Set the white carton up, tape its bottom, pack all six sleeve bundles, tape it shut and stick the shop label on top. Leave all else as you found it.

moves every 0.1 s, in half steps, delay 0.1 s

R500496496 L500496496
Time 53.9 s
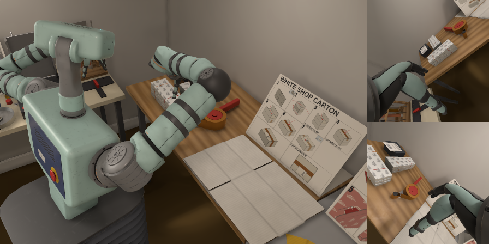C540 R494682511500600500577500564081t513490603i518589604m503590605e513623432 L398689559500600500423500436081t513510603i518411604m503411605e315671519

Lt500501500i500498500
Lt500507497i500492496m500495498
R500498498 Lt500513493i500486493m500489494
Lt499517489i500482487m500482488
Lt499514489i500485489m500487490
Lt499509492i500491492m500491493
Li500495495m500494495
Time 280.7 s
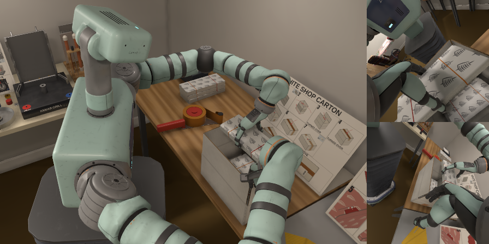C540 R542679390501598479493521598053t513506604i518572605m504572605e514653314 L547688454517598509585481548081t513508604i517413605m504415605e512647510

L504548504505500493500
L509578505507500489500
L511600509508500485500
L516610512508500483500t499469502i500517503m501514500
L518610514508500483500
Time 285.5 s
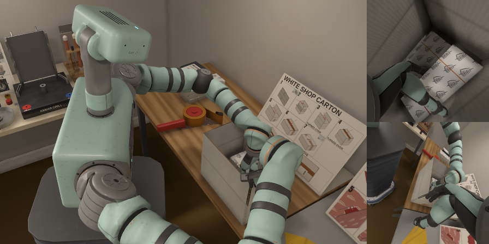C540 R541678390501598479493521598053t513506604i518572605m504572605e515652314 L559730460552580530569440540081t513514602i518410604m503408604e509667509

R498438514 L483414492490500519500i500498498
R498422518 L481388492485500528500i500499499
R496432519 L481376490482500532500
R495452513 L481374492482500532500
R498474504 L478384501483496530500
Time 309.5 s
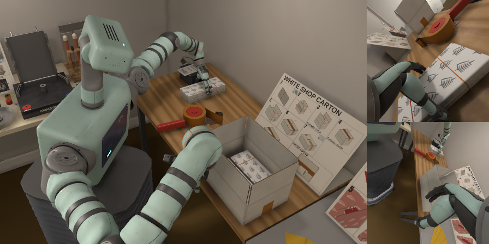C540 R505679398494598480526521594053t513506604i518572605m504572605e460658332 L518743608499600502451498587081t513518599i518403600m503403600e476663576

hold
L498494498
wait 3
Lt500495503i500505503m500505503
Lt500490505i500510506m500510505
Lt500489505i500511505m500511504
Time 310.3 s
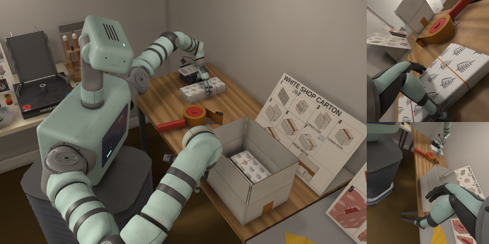C540 R505679398494598480526521594053t513506604i518572605m504572605e460658332 L518742608499600502451498587081t513515601i518407602m503407603e476662576

Lt500491503i500512503m500511502
Lt500503499i500499500
Lt500501499i500497499m500501500
Lt500488503i500503501m500503501
Lt500474504i499515503m500506501
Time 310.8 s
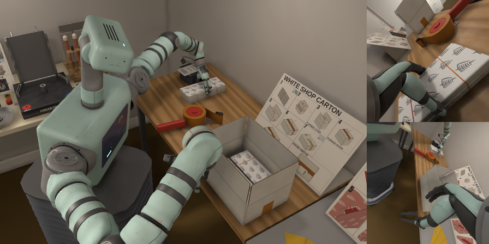C540 R505679398494598480526521594053t513506604i518572605m504572605e460658332 L518742608499600502451498587081t513513602i518410604m503415605e476662576

Lt501466504i499520504m500511501
Li499519503
Li500518503
Li500517503
Li500517503
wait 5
L498490498
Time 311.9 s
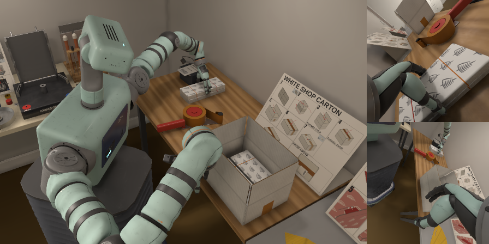C540 R505679398494598480526521594053t513506604i518572605m504572605e460658332 L518742608499600502451498587081t512511603i518412605m503417606e476662576

L498478498
L497460494
L500442484500504498500
L504428463502510498500
L509424437502518500500t502467503i499516502
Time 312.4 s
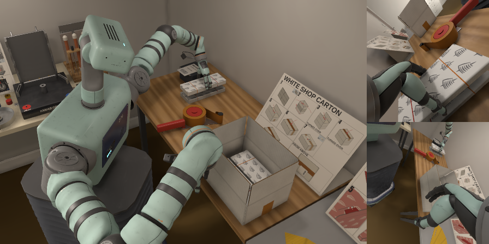C540 R505679398494598480526521594053t513506604i518572605m504572605e460658332 L518731604499600503454497589081t512511603i518413605m503417606e471651576

L514424414502524500500
L517426401502528500500e449456498
L518426395502530500500m500512500
L520426393502530498500
L517428391502532500500
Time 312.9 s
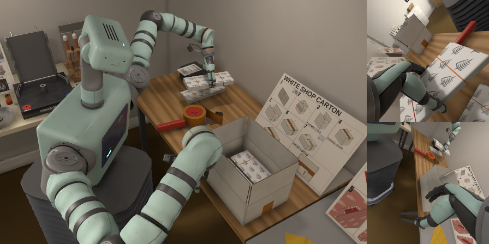C540 R505679398494598480526521594053t513506604i518572605m504572605e460658332 L523711578502600507479494598081t513508604i518414604m503415605e458638575

L517428391500532500500
L519426391500532500500
L517428391502532500500
L517430391502530500500
L517430391502530500500
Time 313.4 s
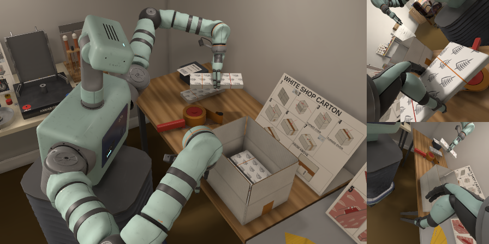C540 R505679398494598480526521594053t513506604i518572605m504572605e460658332 L529693549504599509509491599081t513508604i518414604m503415605e460637574

L517438391502532500500t500470502
L519450387502532498500
L521468383502534498500
L520488381502534500500
L520500377502534500500e603534454
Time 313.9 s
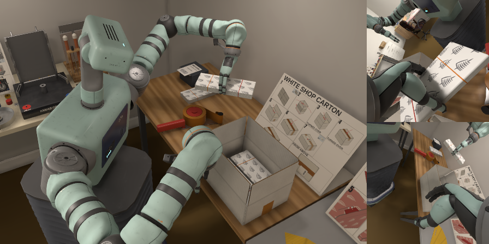C540 R505679398494598480526521594053t513506604i518572605m504572605e460658332 L535682518508599511539487591081t513508604i518414604m503415605e482646570

L520504375502536498500t499471502i500515503
L520506375502536498500
L520508375504536498500
L520508375504536498500
L522508375502536498500
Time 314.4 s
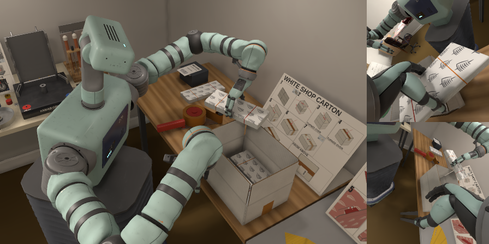C540 R505679398494598480526521594053t513506604i518572605m504572605e461658332 L542685483512599511568483572081t512508604i518414605m503415605e509652548

L520508379502536498500
L519508389502534498500
L515506408502526496500
L508502435502518496500
L504500463500512498500
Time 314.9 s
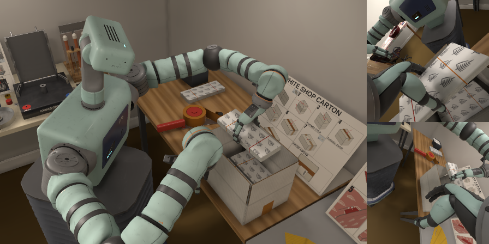C540 R505679397494598480526521594053t513506604i518572605m504572605e460658332 L546687457516598510584481551081t512508604i518414605m503415605e520652523

L501500488
hold
hold
hold
hold
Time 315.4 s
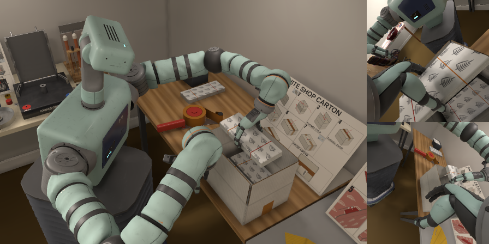C540 R505679398494598480526521594053t513506604i518572605m504572605e460658332 L547688454517598509586481548081t512508604i518414605m503415605e521651517

hold
L498498502
L498498504
hold
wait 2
L498516502502500496500
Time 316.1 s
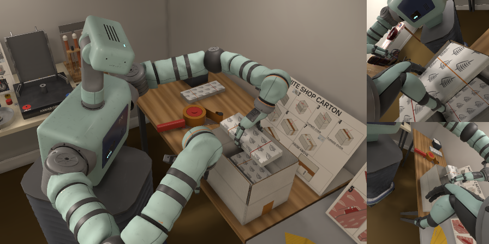C540 R505679398494598480526521594053t513506604i518572605m504572605e460658332 L547688454517598509586481548081t512508604i518414605m503415605e521651518

L502542504505500493500
L507570507507500489500
L513592511508502485500
L520598514508500483500
L522594516508500485500
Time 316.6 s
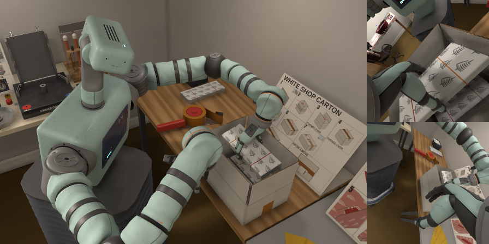C540 R505679398494598480526521594053t513506604i518572605m504572605e460658332 L551709456527595516583469546081t512508604i518414605m503415605e522660519

L522584516507500487500
L520572514503500490500
L515556510501500494500
L511542509
L503526506
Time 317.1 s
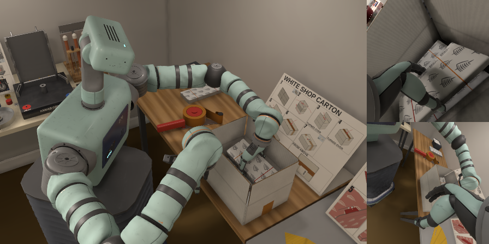C540 R505679398494598480526521594053t513506604i518572605m504572605e460658332 L557728460534592519580461545081t512508604i518414605m503415605e522669519

L498512502
L498504500
hold
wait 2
Lt500486503i500508502m500507501
Lt501500500i500501500m500501500
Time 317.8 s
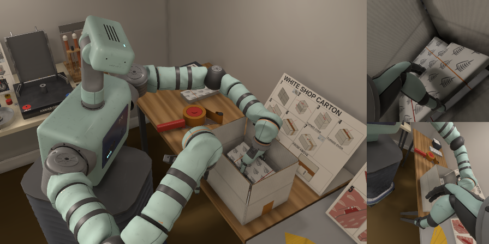C540 R505679398494598480526521594053t513506604i518572605m504572605e460658332 L557730460534592519580461545081t512508604i518414605m503415605e522671519

Lt500501500i500499500m500499500
Li500498500m500498500
Lt499500500i500498500m500498500
Lt500502499i500497499m500496499
Lt500504498i500497498m500495498
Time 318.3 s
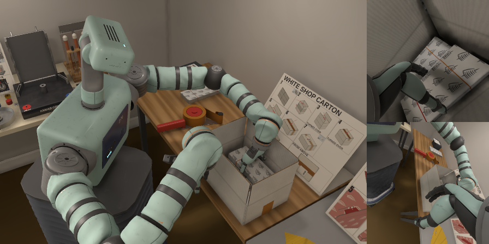C540 R505679398494598480526521594053t513506604i518572605m504572605e460658332 L557730460534592519580461545081t512510603i518411604m503413606e522671519

Lt501503499m500496499
hold
hold
Lt500499500i500497499
hold
hold
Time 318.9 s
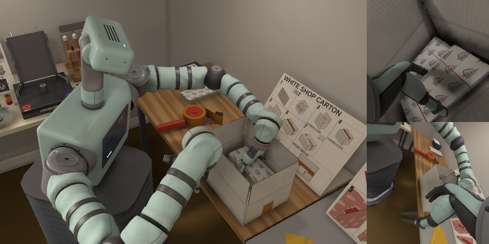C540 R505679398494598480526521594053t513506604i518572605m504572605e460658332 L557730460534592519580461545081t513513602i518410604m503408604e522671519

hold
L498496500502500496500
L498494502505500491500
L500490504508500485500
L500486504513500476500
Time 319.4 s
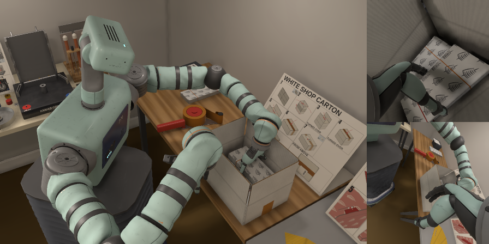C540 R505679398494598480526521594053t513506604i518572605m504572605e460658332 L558730460538590521578456544081t513513602i518408603m503408604e522669519

L502486504515500474500
L502488504512500479500
L500492502508500485500
hold
hold
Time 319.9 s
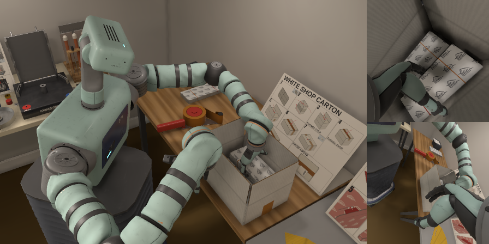C540 R505679398494598480526521594053t513506604i518572605m504572605e460658332 L559727461554578530568438538081t513513602i518408603m503408604e522666519

L498498502
hold
hold
L494470499497500506500
L487440495493500513500m501500499
L481408492487500524500
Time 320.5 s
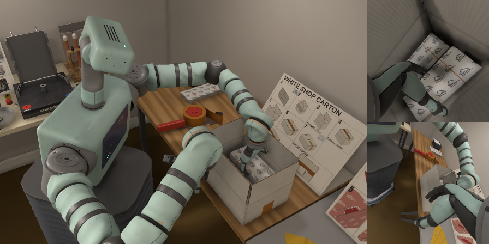C540 R505679398494598480526521594053t513506604i518572605m504572605e460658332 L558721460550582528571442540081t513513602i518408603m503408604e522663519

L479384488484500532500
L477374489480500535500
L477378495480498537500m499500501
L477400523481492530500
L474430555484482520500
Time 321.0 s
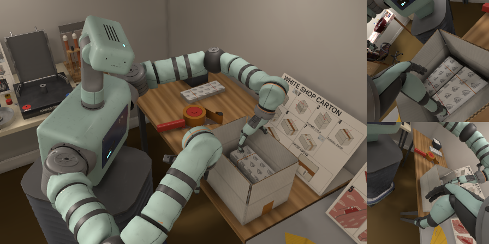C540 R505679397494598480526521594053t513506604i518572605m504572605e460658332 L552693458525596514583471548081t513513602i518408603m504407604e521652519

L472460592489472511500
L472482618495466507500
L471490628496464504500
L470492626496462502500
L469492627496462502500
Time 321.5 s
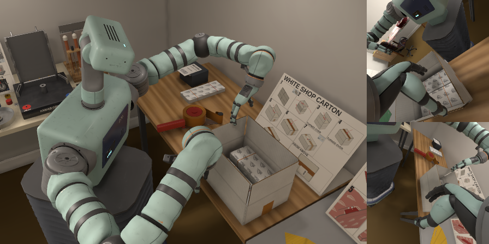C540 R505679398494598480526521594053t513506604i518572605m504572605e460658332 L544685490514598511565482574081t513513602i518408603m503408604e505650552

L468490625496462502500
L470492624496462502500
L470492624496464504500
L470496624496464504500
L472506620496464502500
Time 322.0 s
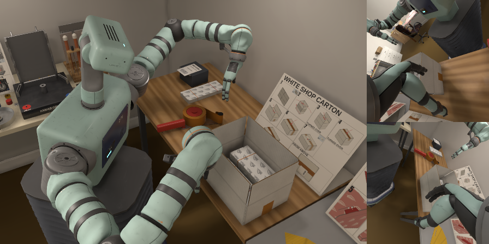C540 R505679398494598480526521594053t513506604i518572605m504572605e460658332 L537684521509599510538487592081t513513602i518408603m503408604e483646569

L473528614498466502500
L474546608498468502500
L476558604498468500500
L476564604498468500500
L474564604496470502500
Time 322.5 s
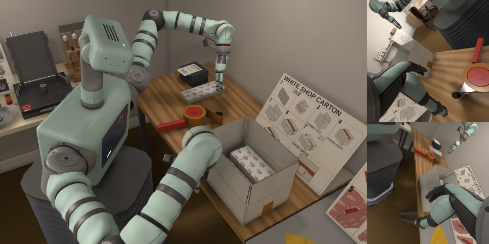C540 R505679398494598480526521594053t513506604i518572605m504572605e461658332 L530698555504600508504492600081t513513602i518408603m503408604e460637574

L474564604496470502500e489506505
L476564602498468500500e499514506
L476566602498468500500
L474566604498470502500
L476564604500470502500
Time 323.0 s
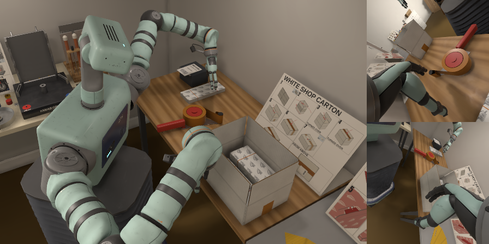C540 R505679398494598480526521594053t513506604i518572605m504572605e461658332 L523717584501600504475496597081t513513602i518408603m503408604e461641575

L476566602498470500500
L475564598498470500500
L481550581500476500500
L488534556502484500500
L493518527502492500500
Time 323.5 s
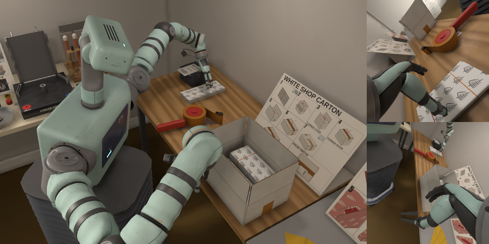C540 R505679398494598480526521594053t513506604i518572605m504572605e460658332 L518732608499600502452498588081t513513602i518408603m503408604e473654576

hold
hold
hold
hold
hold
hold
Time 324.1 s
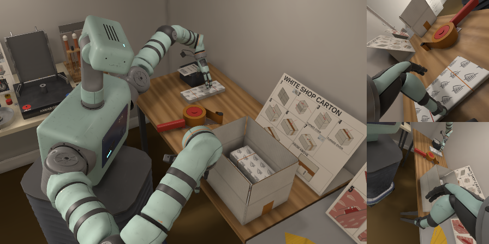C540 R505679398494598480526521594053t513506604i518572605m504572605e460658332 L518733609499600502451498587081t513513602i518408603m503408604e474656576

L497496494500498500500
hold
hold
hold
hold
L500518500t500505498i500495497m500495497
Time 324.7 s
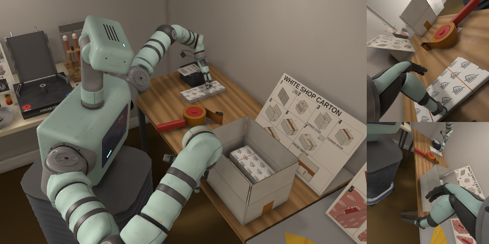C540 R505679398494598480526521594053t513506604i518572605m504572605e460658332 L518733608499600502451498587081t513513602i518408603m503408604e473655576

L500540502500498500500t500506497i500495496m500495496
L502554502i500495497
L500558500i500496497
L498544500
L498524498i500497497
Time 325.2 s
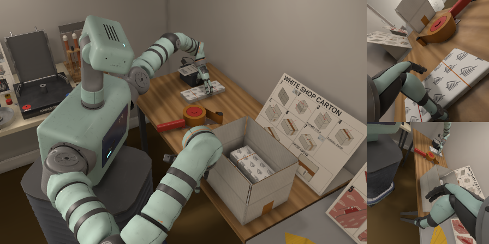C540 R505679398494598480526521594053t513506604i518572605m504572605e460658332 L518746609499600502450498587081t513519599i518406602m503403601e478667575

L498508498i500497497
hold
L498496498
hold
Lt500497502i500504502m500502502
Lt500491504i500513503m500507504
